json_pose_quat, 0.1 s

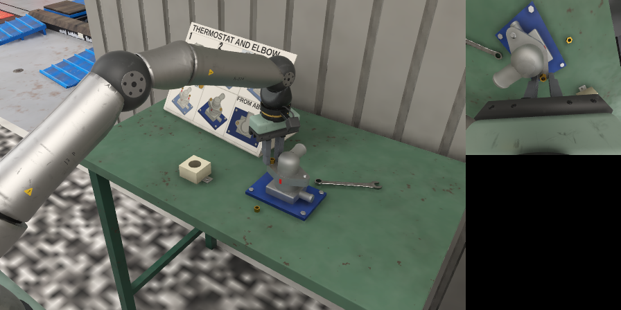R 711 -134 96, 0 0 -100, -88 47 0, 20. Base. Camera -43 -569 704, 66 49 -57, 59 -81 0
{"arm": {"position": [0.711, -0.134, 0.096], "rotation": [0.001, 0.516, -0.856, -0.001], "gripper": 0.020}, "base": [0.000, 0.000, 0.000]}

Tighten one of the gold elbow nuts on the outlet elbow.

{"arm": {"position": [0.710, -0.134, 0.096], "rotation": [0.001, 0.685, -0.728, -0.001], "gripper": 0.027}}
